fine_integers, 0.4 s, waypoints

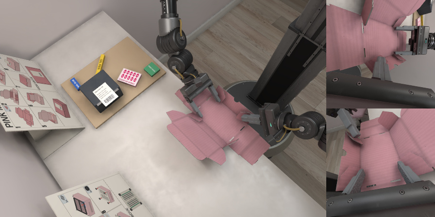R 408 -94 17, 2 78 -63, 100 -3 0, 85. L 355 36 41, 24 -72 -65, -24 -69 68, 0. Base. Camera 742 107 864, -22 -34 -91, -74 67 -7
40827,-9415,1687,-17152,-16735,-8194,8465,35474,3629,4133,23069,-1657,4120,0,0,0,0

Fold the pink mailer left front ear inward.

40800,-9518,892,-17293,-16860,-8086,8488,38630,8411,7985,23120,-1498,3786,42,8,0,-1
